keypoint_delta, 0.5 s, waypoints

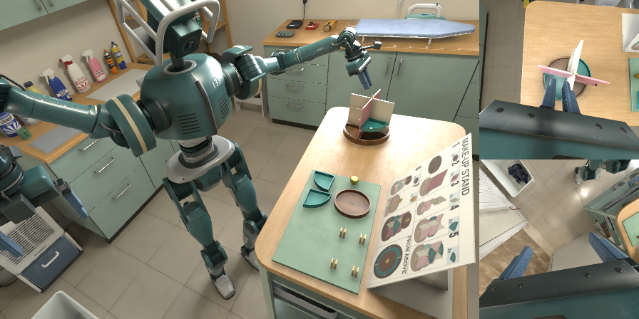R -420 394 308, 0 100 0, 79 0 61, 110. L 441 595 1055, 40 87 -27, -63 5 -77, 13. Base. Camera 1667, -10 65 75, 99 14 0

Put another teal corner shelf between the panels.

R500500500 L402510344428520520451522507
